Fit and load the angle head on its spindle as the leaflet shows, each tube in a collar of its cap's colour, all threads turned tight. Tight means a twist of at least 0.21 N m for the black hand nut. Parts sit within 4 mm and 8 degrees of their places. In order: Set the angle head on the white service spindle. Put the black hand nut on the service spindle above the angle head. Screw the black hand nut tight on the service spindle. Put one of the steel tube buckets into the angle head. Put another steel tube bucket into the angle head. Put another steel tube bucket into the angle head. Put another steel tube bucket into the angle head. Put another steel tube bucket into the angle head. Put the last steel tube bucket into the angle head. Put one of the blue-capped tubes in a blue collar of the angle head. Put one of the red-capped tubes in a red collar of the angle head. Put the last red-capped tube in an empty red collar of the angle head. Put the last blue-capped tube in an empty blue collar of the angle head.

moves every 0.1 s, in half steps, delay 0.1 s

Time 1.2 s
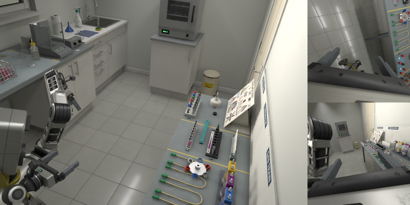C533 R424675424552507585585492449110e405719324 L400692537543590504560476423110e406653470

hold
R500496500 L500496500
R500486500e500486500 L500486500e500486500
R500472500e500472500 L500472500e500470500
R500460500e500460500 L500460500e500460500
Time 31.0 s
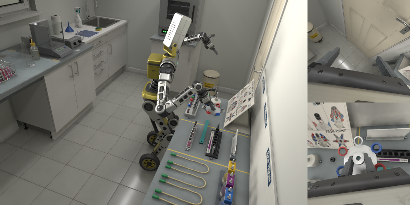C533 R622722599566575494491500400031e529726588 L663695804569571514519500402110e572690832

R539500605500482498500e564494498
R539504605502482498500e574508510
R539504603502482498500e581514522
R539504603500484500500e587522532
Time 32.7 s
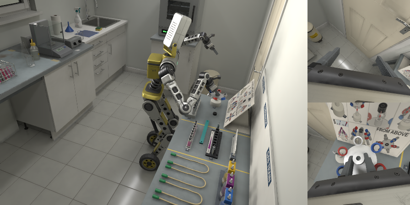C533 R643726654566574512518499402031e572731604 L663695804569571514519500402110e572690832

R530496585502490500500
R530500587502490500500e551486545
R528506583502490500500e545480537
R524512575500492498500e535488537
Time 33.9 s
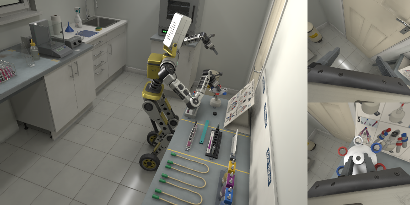C533 R653735685564574520529501404031e587729620 L663695804569571514519500402110e572690832

R500528498
R500532500
R498536500
R498534500
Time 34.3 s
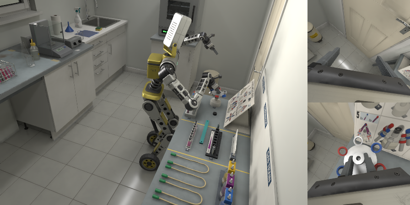C533 R654741685564574520529501404031e585731619 L663695804569571514519500402110e572690832

R498526500
R498518500
R498508500
R498502500
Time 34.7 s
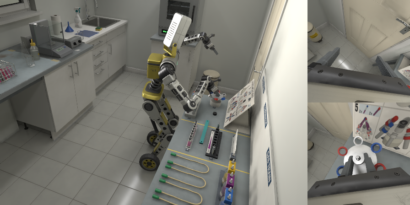C533 R654747685564574520528501404031e582734619 L663695804569571514519500402110e572690832

hold
hold
R498500500500500500515
hold
hold
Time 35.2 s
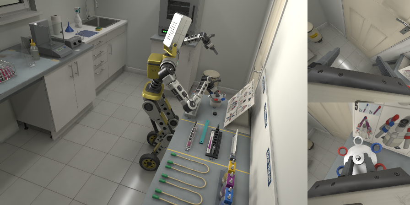C533 R654747685564574520529501404036e582734619 L663695804569571514519500402110e572690832

hold
R500492498
R496480498
R492460496498496502500
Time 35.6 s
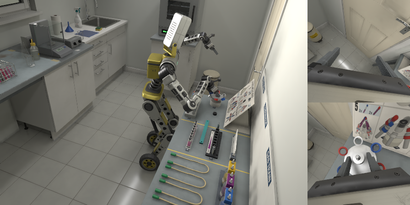C533 R653746685564574520528501404046e582734618 L663695804569571514519500402110e572690832

R488442490496490504500
R487442478492484508506
R485460466486478512500
R487480460484474514500
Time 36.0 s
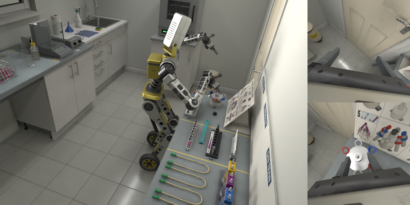C533 R650734680557579522540497408052e586726614 L663695804569571514519500402110e572690832

R489492458484472516500
R491496460486470516500
R491500462486470516500
R491502464484472514500
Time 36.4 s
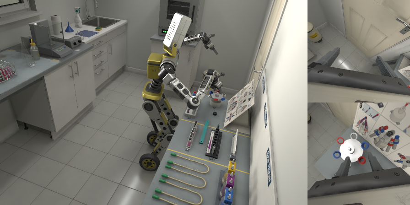C533 R648733673544587523557493418052e586721609 L663695804569571514519500402110e572690832

R493504464484472514500
R493506466484472516500
R493508466484472516500
R493510466484472514500
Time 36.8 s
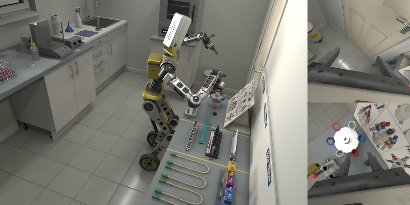C533 R646734665529594520575491434052e587716606 L663695804569571514519500402110e572690832

R493512466486472514500
R493512464486472514500e504474490
R493514464484472516500e504464486
R495516462484472514500e504462486
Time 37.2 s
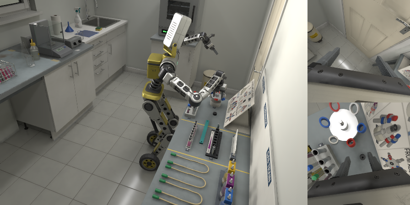C533 R645737657515598513588493453052e587711604 L663695804569571514519500402110e572690832

R493522462484472514500e502466488
R493534464486474514500e500474490
R495550468486476512500e500490496
R497564476490482508500e496512500
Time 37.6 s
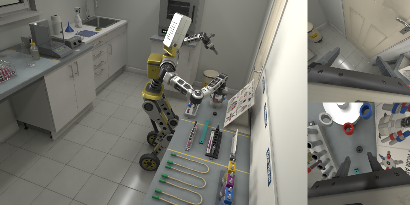C533 R643743649503600504596498473052e588704601 L663695804569571514519500402110e572690832

R498574490496492504500e494522502
R500566498e494524504
R500546500
R500526502
